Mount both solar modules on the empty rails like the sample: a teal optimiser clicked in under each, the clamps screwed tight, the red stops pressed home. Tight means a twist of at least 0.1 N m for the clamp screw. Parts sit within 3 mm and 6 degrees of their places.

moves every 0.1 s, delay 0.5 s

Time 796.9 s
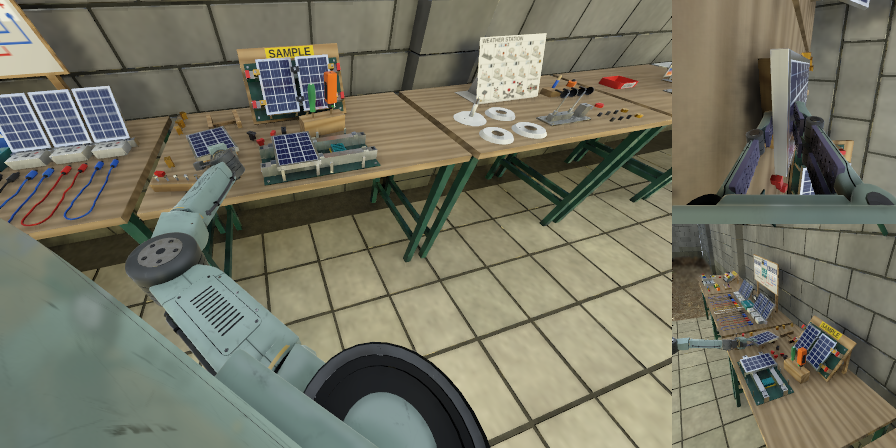C548 R391611435449532580483405527023e431581296 E529549

R512469498511501508500e499511495
R526478498506502504500e497502494
R544484498503503502500e497501494
R558492496502504501500e497504494
R567496496502505501500e499504497
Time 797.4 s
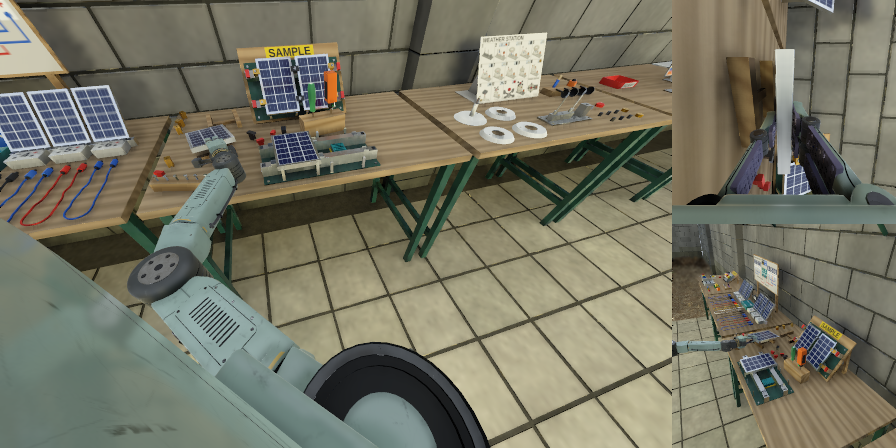C548 R391601435447512584493401510017e430587293 E529549

R567498496502505501500e502506502
R566498497501505501500e504506504
R566500496501505501500e506507508
R567500496501506500500e508506511
R568500496501506500500e510505514
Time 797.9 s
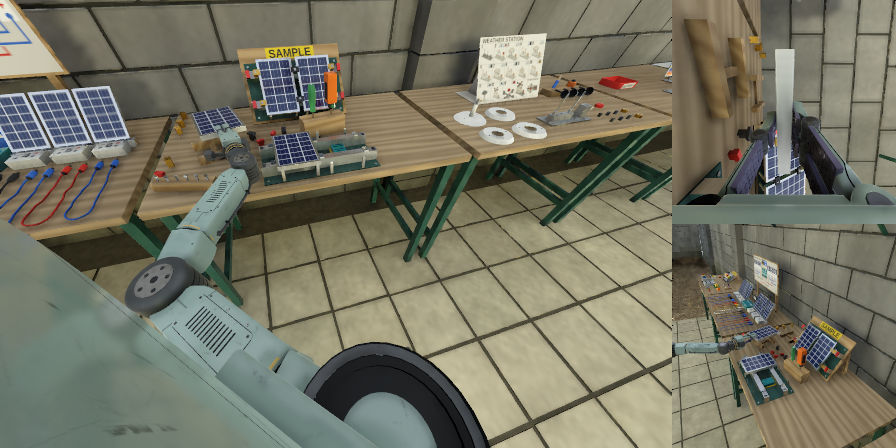C548 R408590433449500586500400500017e428590290 E529549

R567498496502506501500e512505516
R567499496502506501500e514506518
R566499496501505501500e517504521
R567500496501505500500e520505523
R566501496501505500500e522506523
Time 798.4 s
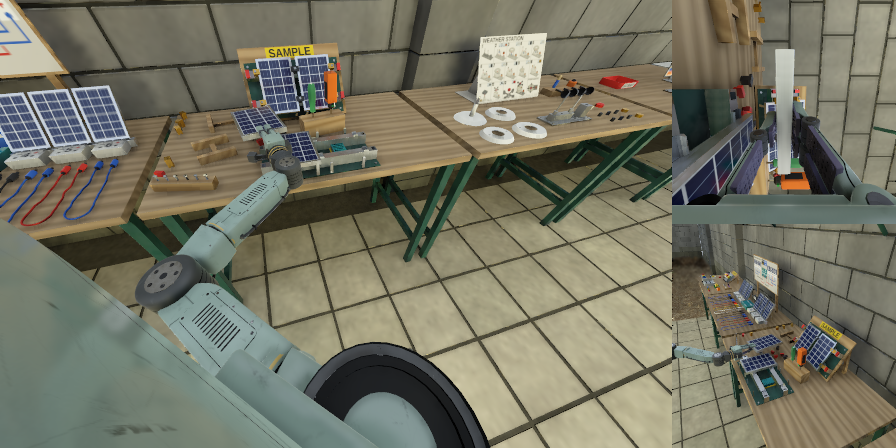C548 R444590430457500590500400500017e431592293 E529549

R565505496501506500500e524507523
R562514496502505501500e525511521
R552525496502504501500e524516517
R533530498501503500500e516517508
R515528499501502500500e508515501
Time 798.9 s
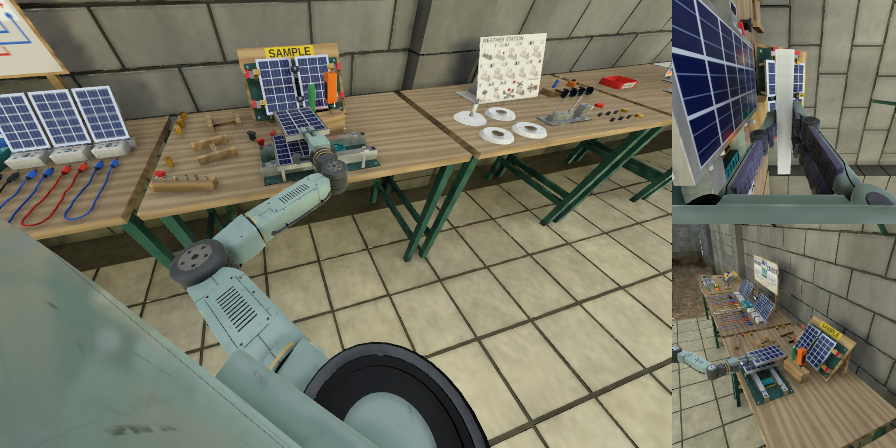C548 R479590427465500594500400500017e439594304 E529549

R504517500
R502507500501501500500
R500501500
hold
R499499499502500501500
